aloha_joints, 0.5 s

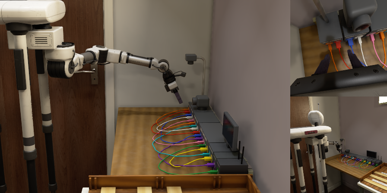R joints -72 91 101 77 -91 -53 -6, 840 341 116, 45 1 -89, 2 -100 0, 56. Torso joints 680. Base. Camera 590 -1668 728, 2 96 -28, 100 -2 1
[-1.255, 1.591, 1.768, 1.339, -1.588, -0.922, -0.112, 0.51, 0.680, 0.000, 0.000, 0.000]

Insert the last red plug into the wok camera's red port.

[-1.472, 1.728, 1.693, 1.617, -1.661, -0.989, -0.167, 1.00, 0.679, 0.000, 0.000, 0.000]
